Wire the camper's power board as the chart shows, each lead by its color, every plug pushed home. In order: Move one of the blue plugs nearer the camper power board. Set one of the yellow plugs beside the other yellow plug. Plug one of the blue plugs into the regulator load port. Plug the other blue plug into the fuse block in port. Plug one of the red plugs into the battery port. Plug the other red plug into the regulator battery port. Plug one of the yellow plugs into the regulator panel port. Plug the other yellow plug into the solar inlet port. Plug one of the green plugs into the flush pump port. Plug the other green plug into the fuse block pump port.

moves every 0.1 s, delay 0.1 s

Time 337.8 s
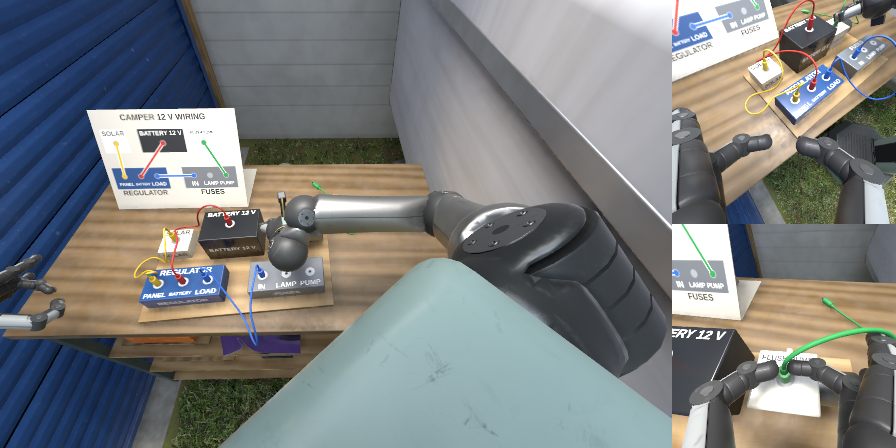C552 R465648366479557580597499526012t500484628i523594636m500514630r477596635e556608339 L366627302542569559580502440024t500522629i523401633m500480631r477397629e368559191 E459552

R503497492t500498500i500505496m500502500r500504497
R506492483499501502500i500505495r500504496
R510484477499502503500i500504496
R514474478497505507500i500504496
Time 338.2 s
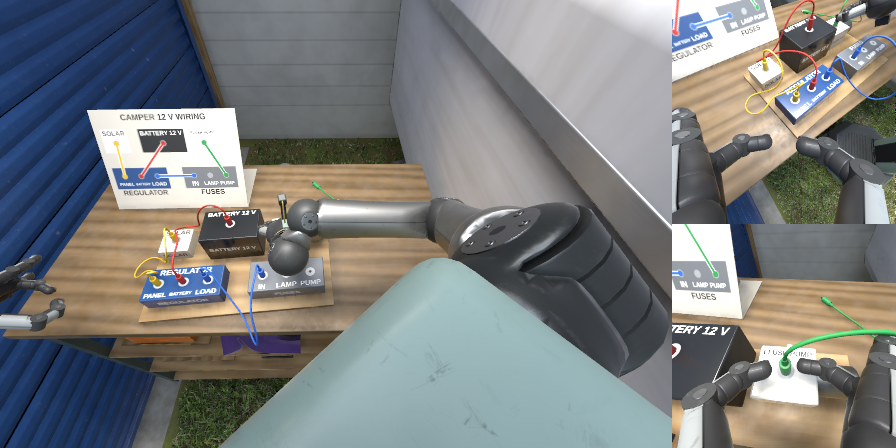C552 R467645360479557579597501525024t500478628i523600631m500520631r477601631e560615332 L366627302542569559580502440024t500522629i523401633m500480631r477397629e368559191 E459552

R516466486496508511500
R514464501495512515500
R511464517493515519500i500503497
R508465531492519522500
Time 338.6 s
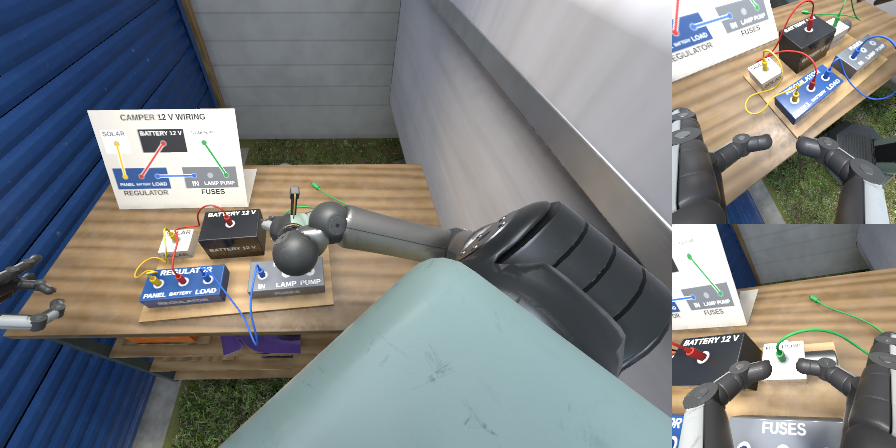C552 R472631358480559578597521510024t500478629i523600631m500520631r477602629e565623321 L366627302542569559580502440024t500522629i523401633m500480631r477397629e368560192 E459552

R507468540491522524500
R507473543489524526500i500503498
R508478542487524527500
R509483541485524527500i500504497
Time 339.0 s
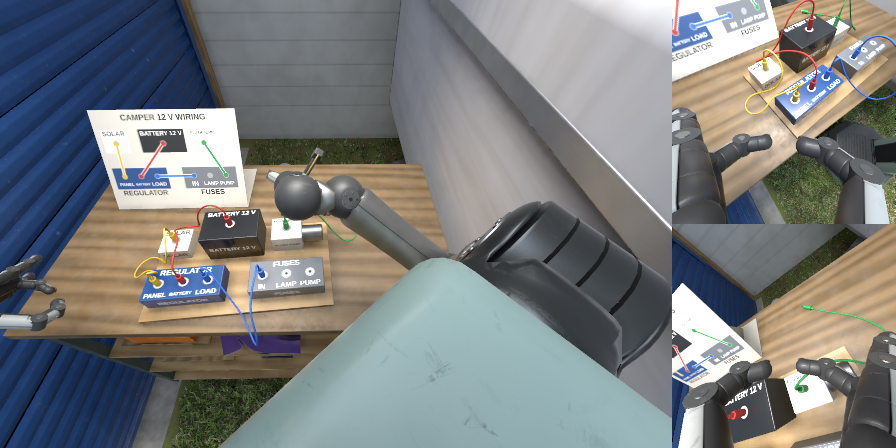C552 R475619375483566573581552473024t500478629i523600631m500520631r477602629e551631310 L366627302542569559580502440024t500522629i523401633m500480631r477397629e368559191 E459552

R511488539484524527500i500502498
R511493536482525526500
R512497536480526526500
R511502535479526525500i500502498
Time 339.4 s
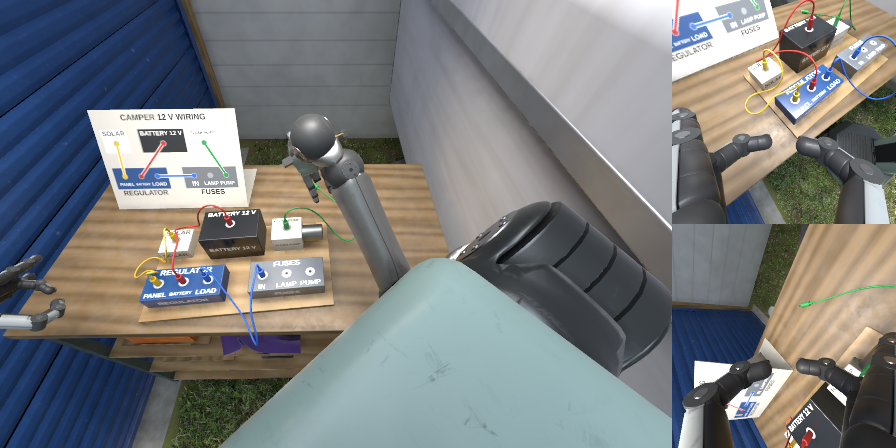C552 R480615392479577560538563432024t500478629i523601631m500520631r477602629e526632306 L366627302542569559580502440024t500522629i523401633m500480631r477397629e368559191 E459552

R511506534479527525500
R510514532480527524500
R509524530481528524500
R506536527483527524500
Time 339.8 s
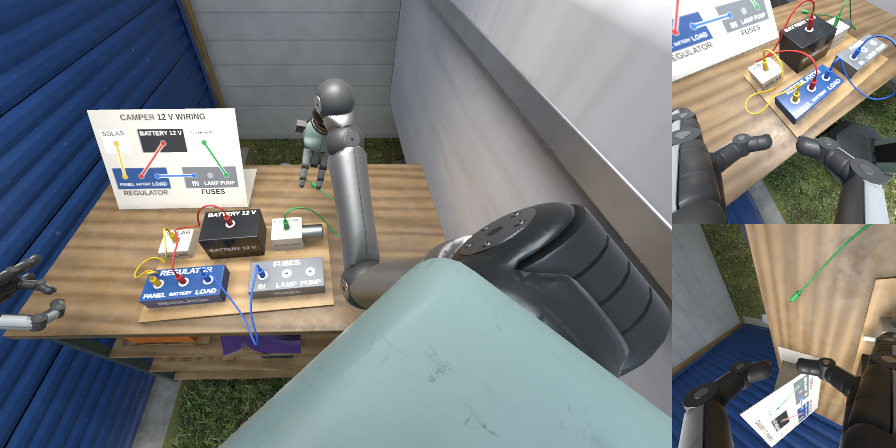C552 R483619404471584545492545411024t500478629i523601631m500520631r477602629e515627310 L366627302542569559580502440024t500522629i523401633m500480631r477397629e368559191 E459552

R504546524486526524500
R502552521487525522500
R500553518487522519500
R498551515488518515500
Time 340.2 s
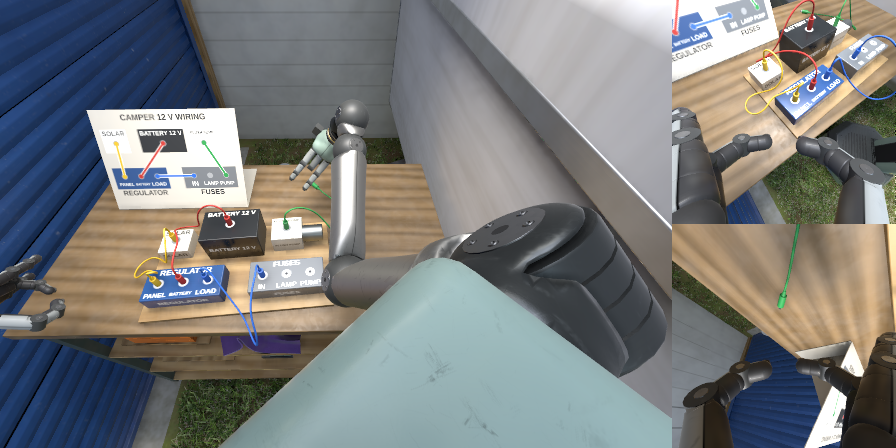C552 R485641416457582538443508418024t500478629i523601631m500520631r477602629e503622309 L366627302542569559580502440024t500522629i523401633m500480631r477397629e368559191 E459552

R497546512488515511500
R498536509490511508500
R499526506493507505500
R499513502496504502500
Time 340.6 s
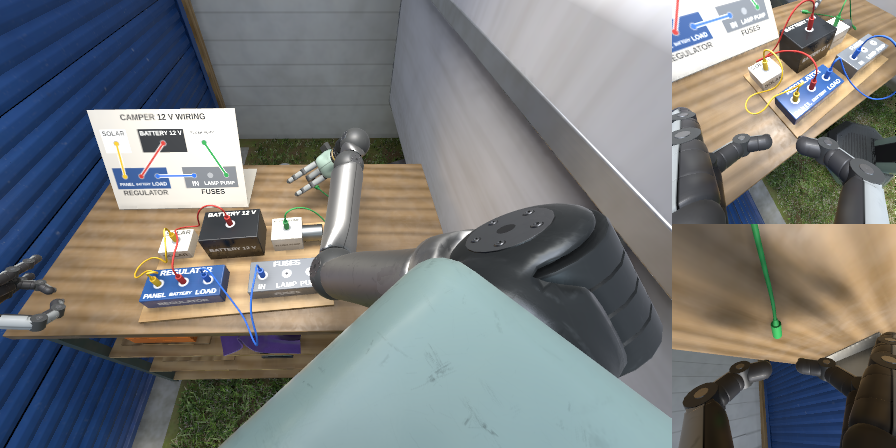C552 R484660420451581533428484432024t500478629i523601631m500520631r477602629e501619312 L366627302542569559580502440024t500522629i523401633m500480631r477397629e368559191 E459552

R500503501
hold
hold
hold
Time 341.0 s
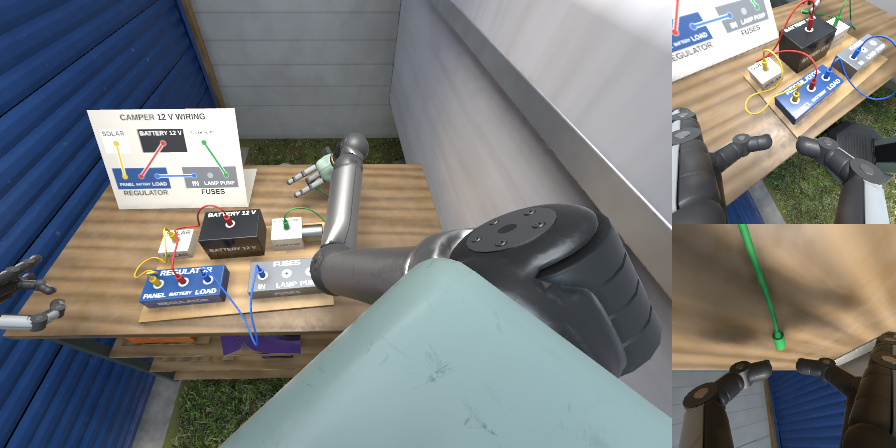C552 R483662421451581532427482434024t500478629i523601631m500520631r477602629e501619313 L366627302542569559580502440024t500522629i523401633m500480631r477397629e368559191 E459552

R498505501501499500500
R496511503e497496504
R496514503501499500500
R498514501
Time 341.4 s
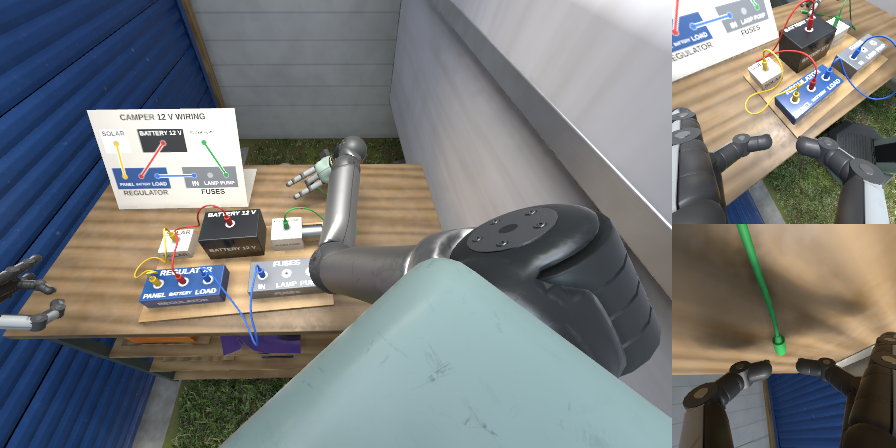C552 R482667422451581533428483433024t500478629i523601631m500520631r477602629e500618313 L366627302542569559580502440024t500522629i523401633m500480631r477397629e368559191 E459552

R500513500
R501511499
R501508499
R501506500
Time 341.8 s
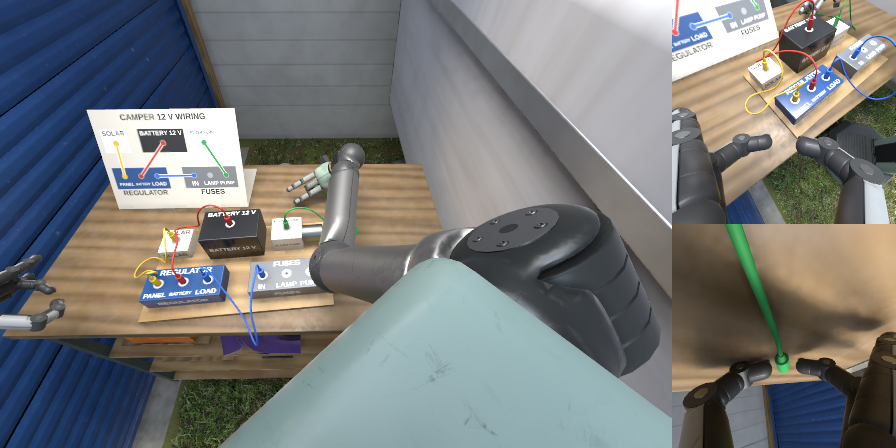C552 R482671422451581533428483433023t500479628i523601631m500520631r477602629e501618313 L366627302542569559580502440024t500522629i523401633m500480631r477397629e368559191 E459552

R501505499
hold
Rt500499502
hold
Rt500500502i500502498m500498500
R500503498t500503502m500495500
Rm500495500
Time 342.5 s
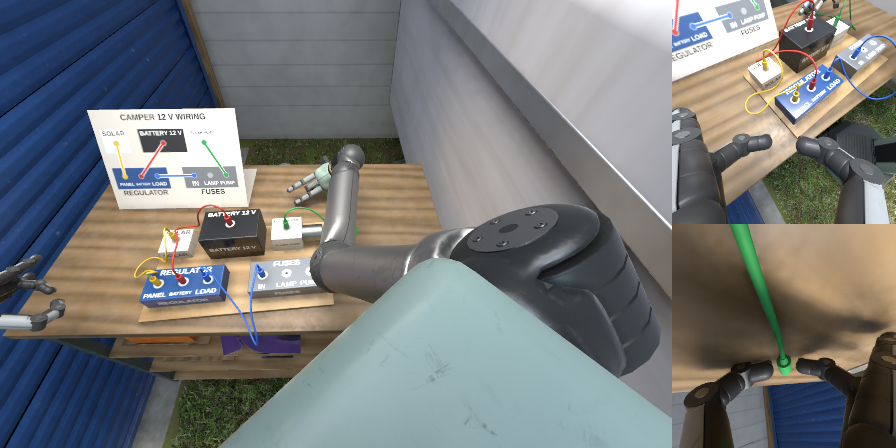C552 R482672423451581533428484433021t500480628i523601631m500519631r477602629e501618314 L366627302542569559580502440024t500522629i523401633m500480631r477397629e368559191 E459552

Rt500503501i500502498m500495500
Rt500503501m500495500
Rm500495500
R499502498t500502501m500495500
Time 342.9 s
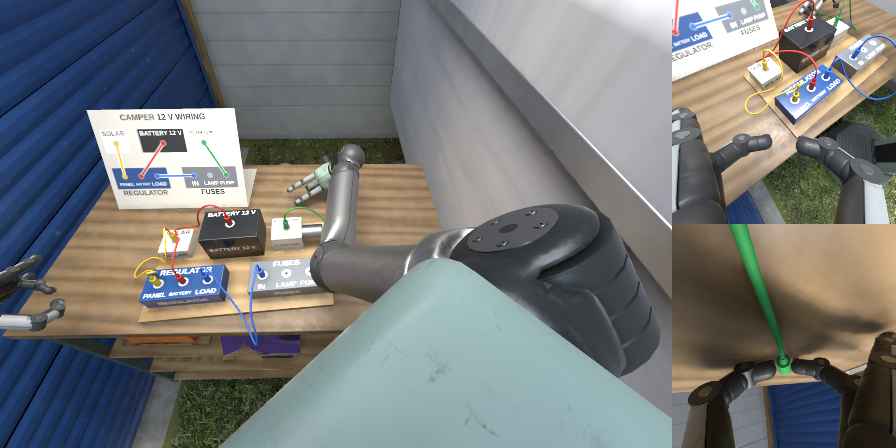C552 R482672423451581533428484433013t500483628i523600631m500514631r477602629e501618314 L366627302542569559580502440024t500522629i523401633m500480631r477397629e368559191 E459552

Rt500498500m500499499
Rt500503498i500501499m500491495r500498502
Rt500509495i500498502m500483489r500495504
Rt500513493i500495504m500479485r500494505
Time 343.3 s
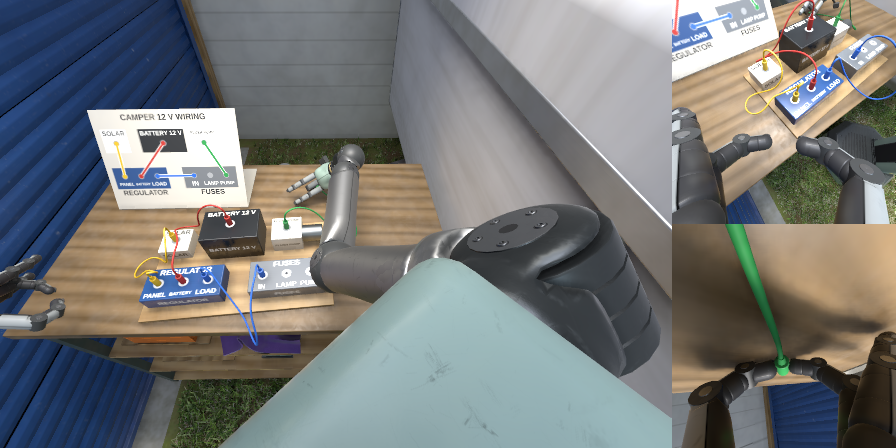C552 R482672422451581533428484433009t500484627i523599632m500511630r477602630e501618314 L366627302542569559580502440024t500522629i523401633m500480631r477397629e368559191 E459552

Ri500493505r500494505
Rt500515492i500493505m500478485r500494505
Ri500493505r500493505
Ri500493504r500493504
